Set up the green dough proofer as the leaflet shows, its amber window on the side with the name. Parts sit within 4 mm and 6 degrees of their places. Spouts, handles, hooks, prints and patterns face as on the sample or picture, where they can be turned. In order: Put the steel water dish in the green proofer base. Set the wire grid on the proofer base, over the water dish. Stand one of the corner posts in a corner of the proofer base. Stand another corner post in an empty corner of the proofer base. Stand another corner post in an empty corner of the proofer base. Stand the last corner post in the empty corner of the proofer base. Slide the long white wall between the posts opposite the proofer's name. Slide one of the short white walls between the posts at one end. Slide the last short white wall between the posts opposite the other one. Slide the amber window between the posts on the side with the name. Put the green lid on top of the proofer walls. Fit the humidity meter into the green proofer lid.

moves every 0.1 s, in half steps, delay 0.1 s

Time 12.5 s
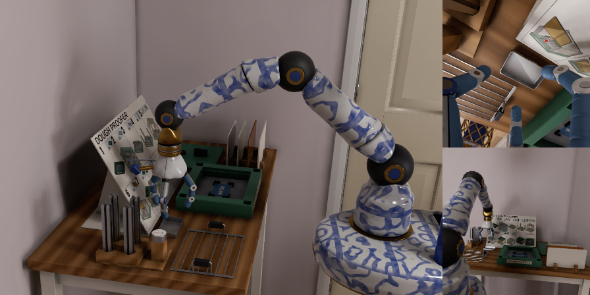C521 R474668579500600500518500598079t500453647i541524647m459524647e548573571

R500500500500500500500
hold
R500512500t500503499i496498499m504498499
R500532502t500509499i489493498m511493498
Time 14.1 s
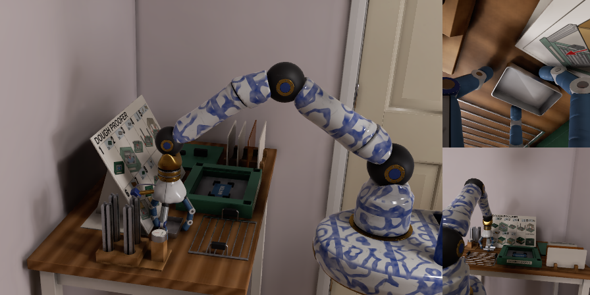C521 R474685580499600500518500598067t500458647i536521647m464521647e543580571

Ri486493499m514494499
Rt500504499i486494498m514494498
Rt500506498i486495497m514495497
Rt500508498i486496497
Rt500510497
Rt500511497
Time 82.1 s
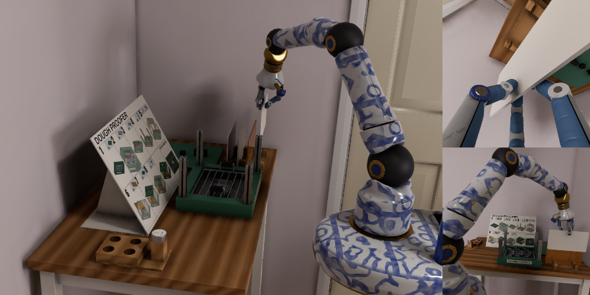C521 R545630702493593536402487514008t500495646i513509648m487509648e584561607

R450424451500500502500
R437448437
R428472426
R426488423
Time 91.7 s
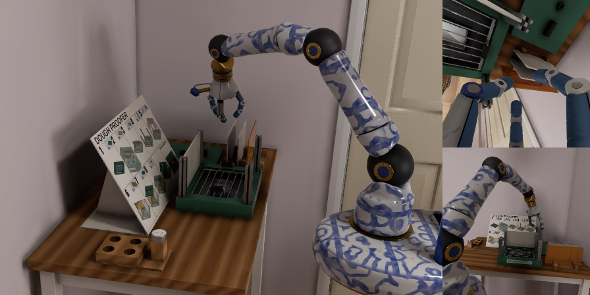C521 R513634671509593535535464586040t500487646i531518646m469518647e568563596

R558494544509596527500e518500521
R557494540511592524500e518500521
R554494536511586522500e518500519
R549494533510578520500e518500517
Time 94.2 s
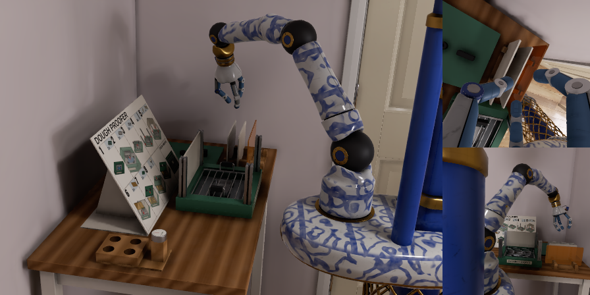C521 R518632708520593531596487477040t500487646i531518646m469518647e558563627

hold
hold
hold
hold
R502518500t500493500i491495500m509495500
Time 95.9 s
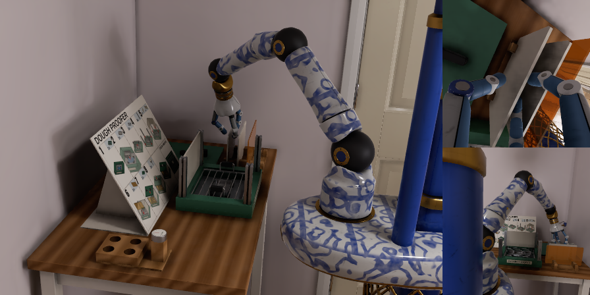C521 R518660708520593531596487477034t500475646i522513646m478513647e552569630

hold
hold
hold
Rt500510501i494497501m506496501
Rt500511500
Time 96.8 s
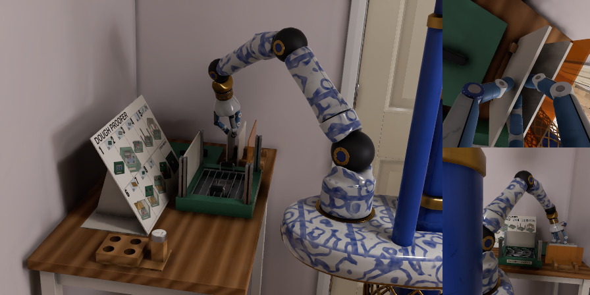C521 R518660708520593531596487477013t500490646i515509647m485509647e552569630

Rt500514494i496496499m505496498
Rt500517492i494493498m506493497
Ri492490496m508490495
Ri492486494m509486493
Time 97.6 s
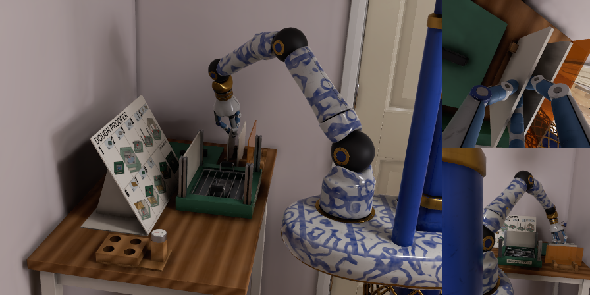C521 R518660708520593531596487477008t500495646i513509648m487509647e552569630

R500462500e515486495
R500448492500494500500e522478489
R498440482500488500500
R497436464500480500500
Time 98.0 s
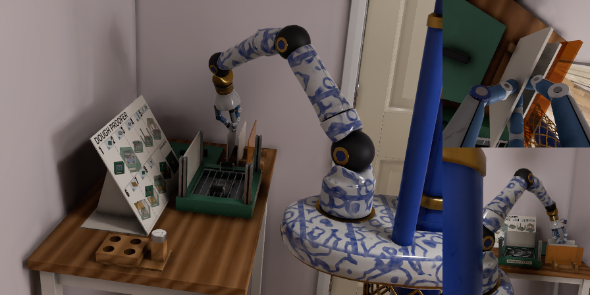C521 R518654707519593531597487479008t500495646i513509648m487509647e555566629

R494432448500470500500
R494426440500464500500
R494426440500464498500
R494428440500464498500
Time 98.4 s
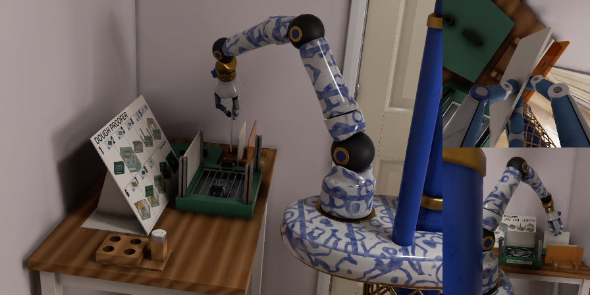C521 R517639698512593535599487498008t500495646i513509648m487509647e562557619

R492430438500464498500
R493436434498464498500
R492444430498464498500
R492456426500464500500
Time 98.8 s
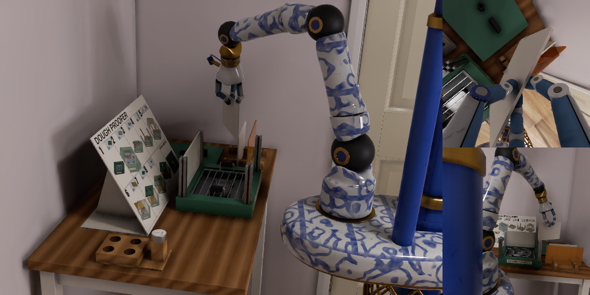C521 R515625684504593537596486525008t500495646i513509648m487509647e572550608

R491464424500464500500
R490474418498464498500
R489482414498464498500
R490490410500462500500
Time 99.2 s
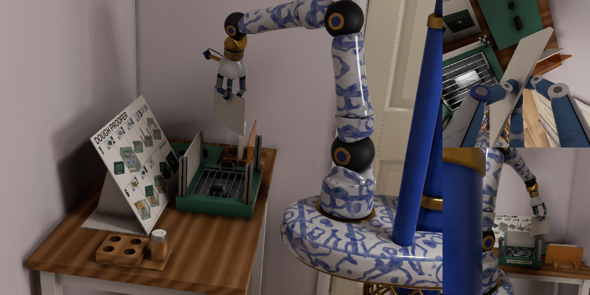C521 R513617668494593537586486549008t500495646i513509648m487509647e581546597

R490494408500462500500
R490498408498464498500
R488500409498464498500
R488498407500464500500
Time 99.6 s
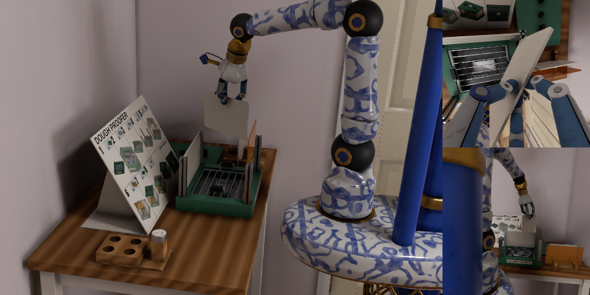C521 R510616649484593535569485571008t500495646i513509648m487509647e590544587

R488498407500464500500
R490498406498464498500
R488500409498464498500
R489500414500466500500
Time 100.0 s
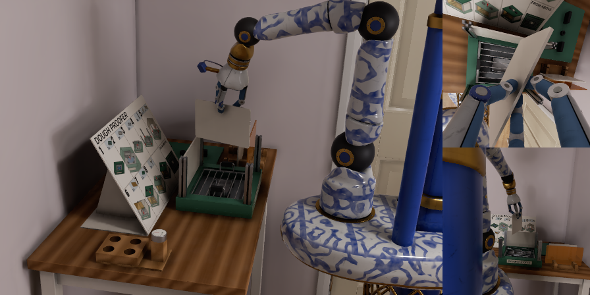C521 R507616629476592530548485586008t500495646i513509648m487509647e597545581

R490498420500468500500
R494500438498476500500e514504487
R495500456498482500500
R496500478
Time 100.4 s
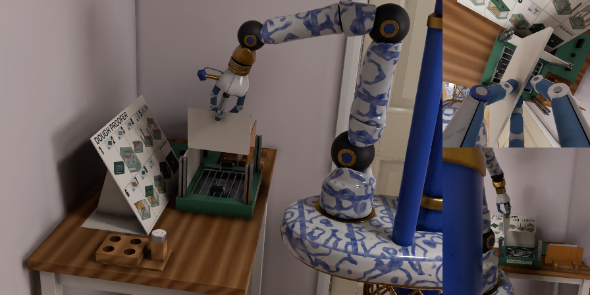C521 R505616612470592524527484595008t500495646i513509648m487509647e602545578

R499498494
hold
R500498500
hold
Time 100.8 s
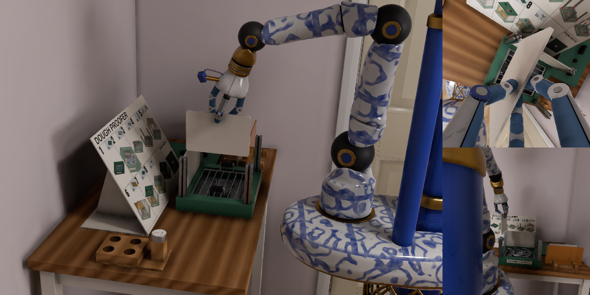C521 R505616609469592522524485596008t500495646i513509648m487509647e602545577

hold
R500506502496498501500
R500514502494496501500
R498518502494496501500
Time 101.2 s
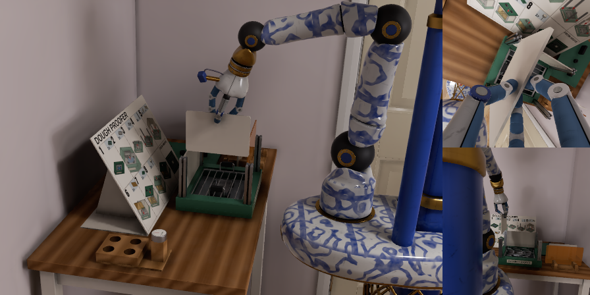C521 R505616609469593521523486596008t500495646i513509648m487509647e602545578

R500516500494498501500
R500510500
hold
hold
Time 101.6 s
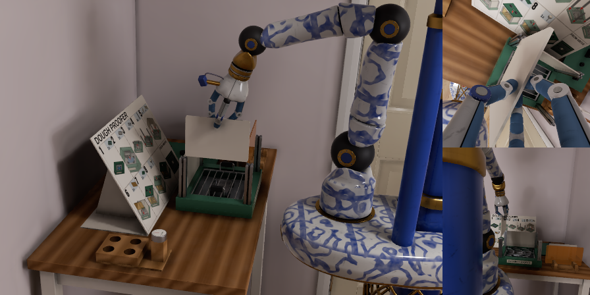C521 R505620609468593517522490597008t500495646i513509648m487509647e602545578

hold
R500510500
R500522500
R500534500500498500500
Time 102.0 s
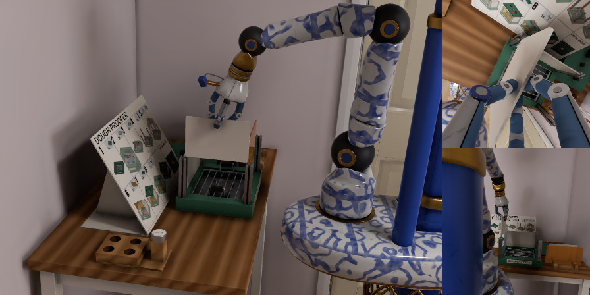C521 R505620609468593517522490597008t500495646i513509648m487509647e602545579

R500544500
R500556500
R500564502
R502562502
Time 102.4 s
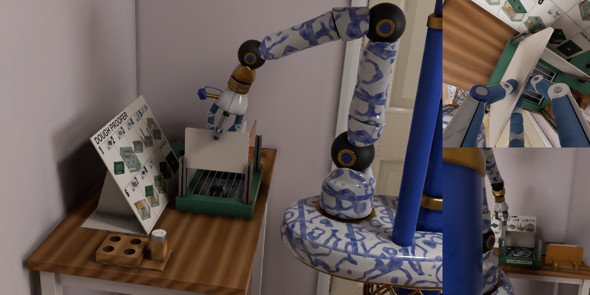C521 R504630609468593517521490597008t500495646i513509648m487509647e599545580

R500550500
R502528500
hold
hold
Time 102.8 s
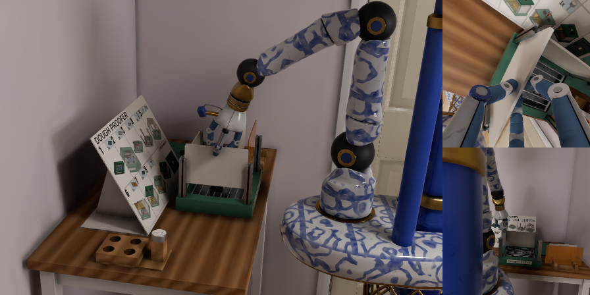C521 R504640609468593517521489597008t500495646i513509648m487509647e595545582

hold
R498516500
R498532500
R498538500
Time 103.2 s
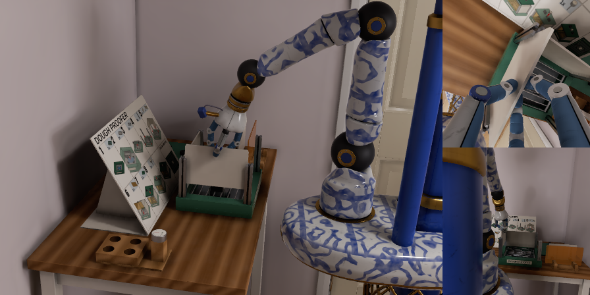C521 R505642609468593517521489597008t500495646i513509648m487508647e594545582

R500536502500500502500
R502530500
R500522500
R500512500
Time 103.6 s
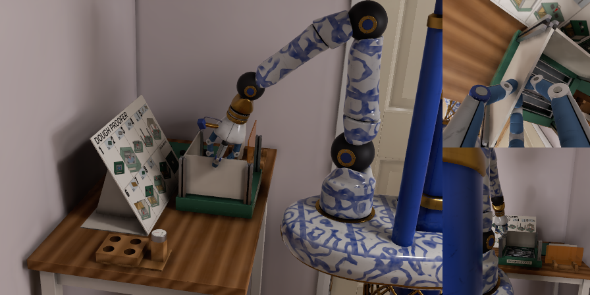C521 R504649610467593517521490597008t500495646i513509648m487508647e590545585

hold
hold
hold
Rt500500498i507504500m493504500
Rt500492499i506504499m494504499
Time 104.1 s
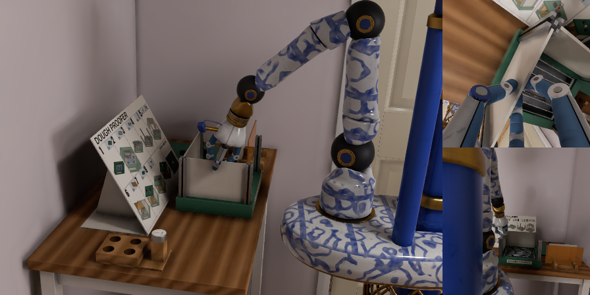C521 R504651610467593517521490597009t500494646i513509648m487509647e589545585

Ri506503499m494503499
Rt500491500i507503499m493503499
R500500500t500497501i509504500m491504500
Rt500500501i509504500m490505500
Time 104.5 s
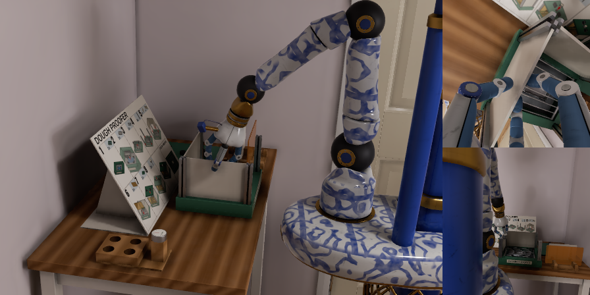C521 R504651610467593517521490597026t500485645i520513646m479513646e589545585

Rt500502501i509504501m491505501
hold
Rm497501500
hold
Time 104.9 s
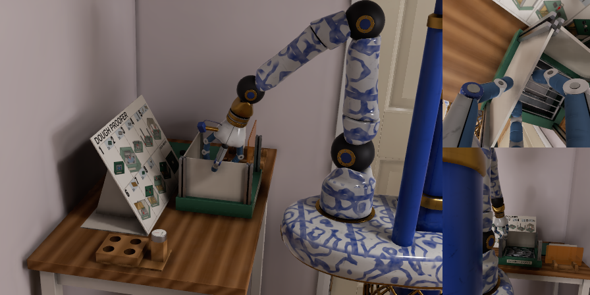C521 R504651610467593517521490597040t500487646i530517647m469518647e589545585

hold
R500480502
R501458504
R505450515500506500500
R508456529500514500500
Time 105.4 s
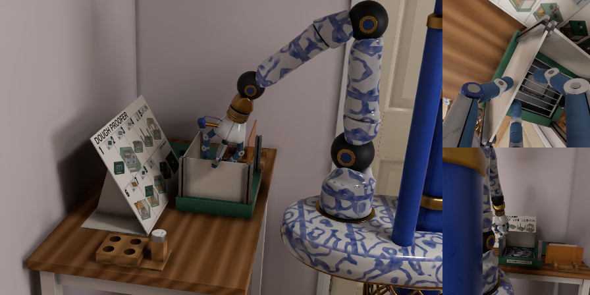C521 R504647610467593517521490597040t500487646i531518647m469518646e592544584

R510470551500526500500
R514484569500534498500
R515490577500536498500
R517492576502536500500
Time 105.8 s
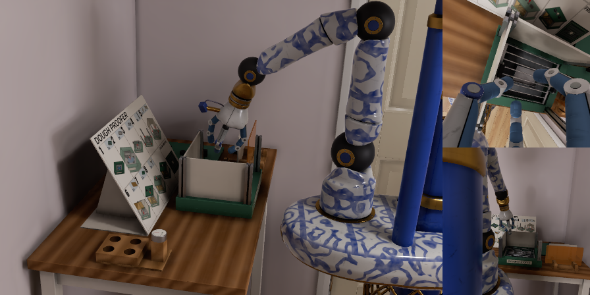C521 R507640620471593522537490592040t500487646i531518647m469518646e594545583

R517492576502538500500
R517492578502538500500
R515494578502536500500
R517494576502536500500
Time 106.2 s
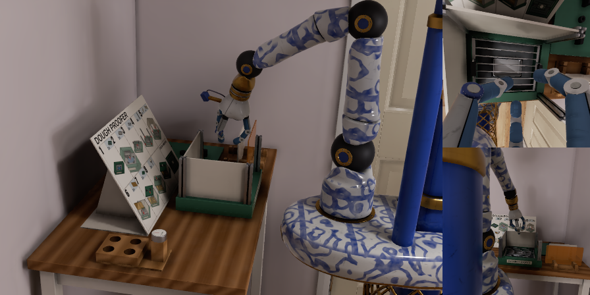C521 R511639637478593529560490579040t500487646i531518647m469518646e590544586

R517496578502538498500
R517498578502538498500
R515500578502536500500
R517500576502536500500
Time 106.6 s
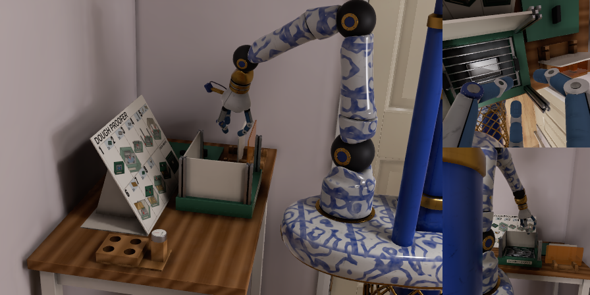C521 R515638653487593534579489560040t500487646i531518647m469518646e585545592

R517500576502538500500
R515500578502538500500
R515502578502536500500
R517504578502536500500
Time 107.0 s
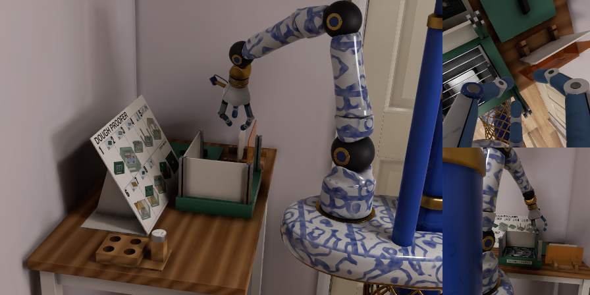C521 R519638670497593536593489536040t500487646i531518647m469518646e578547600

R517506576502536500500
R515508577500536498500e470522553
R515510577500536498500
R517512578502538500500
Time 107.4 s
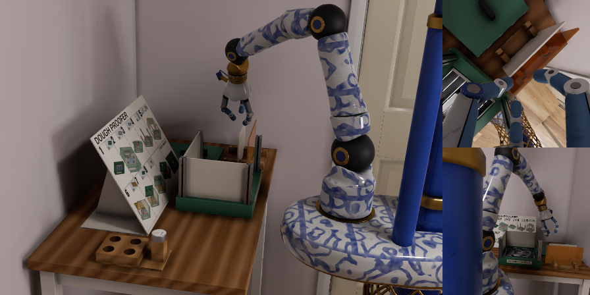C521 R522639686508593535599488511040t500487646i531518647m469518646e571551610

R514512573502534500500
R513512565502530500500
R510510551502524500500
R507508535502518500500
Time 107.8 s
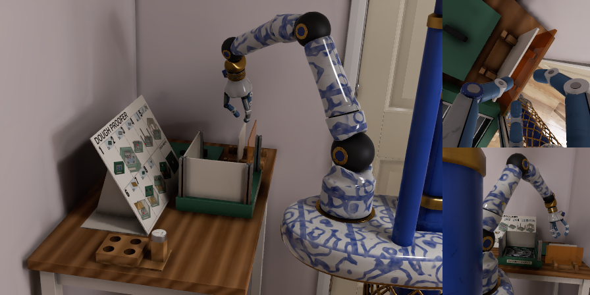C521 R526642701517593532598487485040t500487646i531518647m469518646e564558621

R506504519
hold
R500498500500500500500
hold
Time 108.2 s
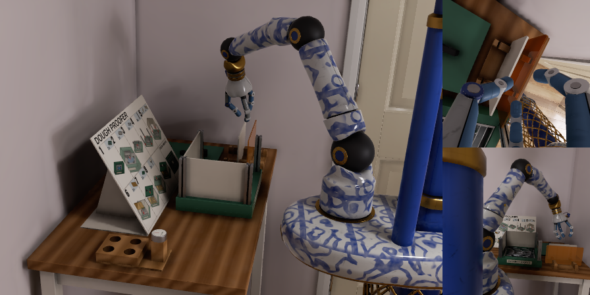C521 R527643706520593531597487477040t500487646i531518647m469518646e562560625

hold
R504524497t500488500i491495499m509495500
R506548497
R504562499m508496500
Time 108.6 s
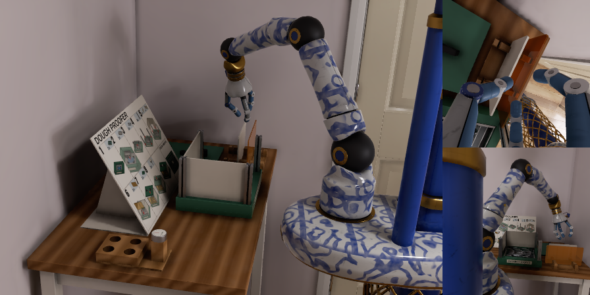C521 R528644706520593531596487477040t500484646i529517647m471517646e562561625

R502564500
R498556500e491514516
R494542501e493512516
R494522501e495508507
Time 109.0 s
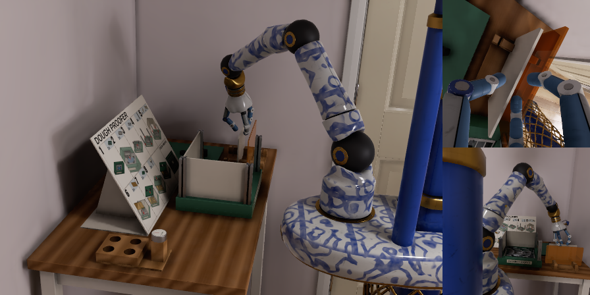C521 R528657706520593531596487477035t500475646i522513646m478513646e559564628

R498508498
hold
hold
Rt500508500i494496501m507496501
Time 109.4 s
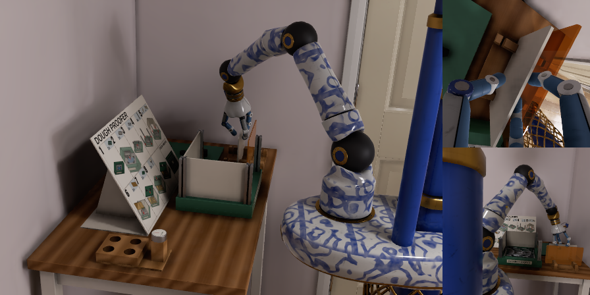C521 R527660706520593531596487477035t500475646i522513646m478513646e558565629

Rt500510501m506496501
Rt500511500i494496501m507496500
Rt500513497i493496499m506496499
Rt500515495
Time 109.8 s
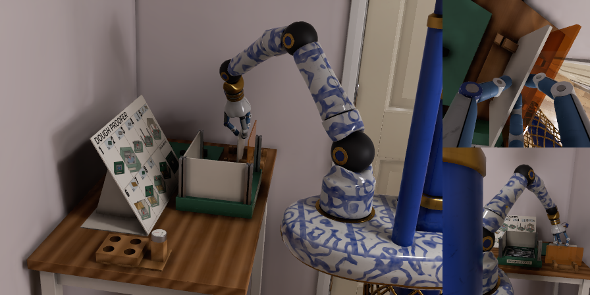C521 R527660706520593531596487477017t500486647i516509647m485509647e558565629

hold
Rt500515494i497498499m503498499
Rt500515494i496495498m505495498
Rt500515493i494492497m506492497
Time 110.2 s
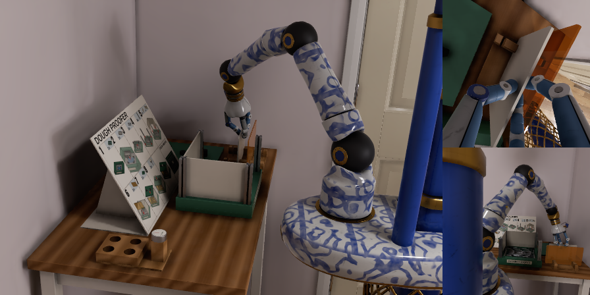C521 R527660706520593531596487477010t500495645i513510647m487510648e558565629

Rt500516491i493488496m507488496
Rt500517489i494485495m507485494
Ri493483494m508483493
R500496500
R500480500
R500462500i499496498m501496498
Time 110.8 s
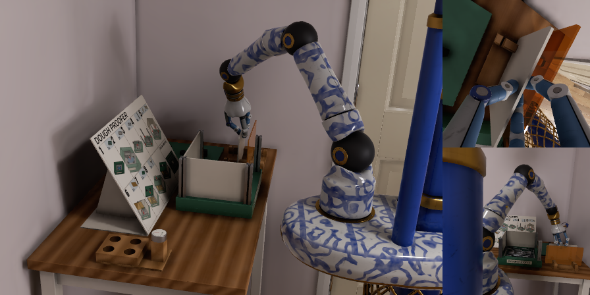C521 R527660706520593531596487477008t500495646i513509648m487509648e558565629

R500446500500494500500i498494497m502494497
R500438500500488500500i499492496m502492496
R500424500500480500500i498487495m503487495
R502414500500470500500i496484494m505484494
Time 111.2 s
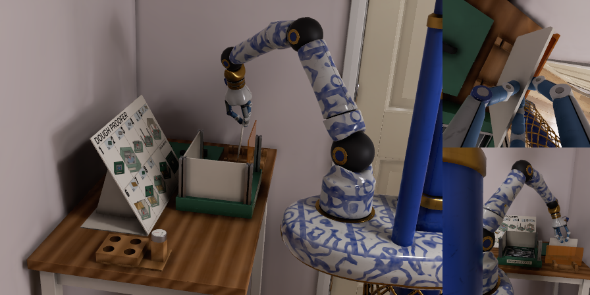C521 R527648706518593532598487483009t500498645i513512647m487512647e561561626

R502408500500464500500i493483494m507483494
R502408500500464498500
R502408500500464498500
R502406500500464500500
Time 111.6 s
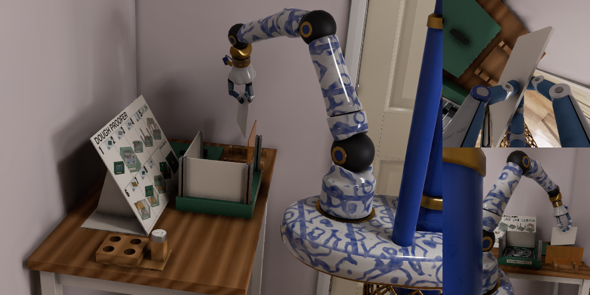C521 R527629706510593536599487508008t500497645i513510647m487510647e568556621

R502406500500464500500
R502408500500464500500e527490491
R499414496500462500500e525492493
R500418490500462498500e520492490
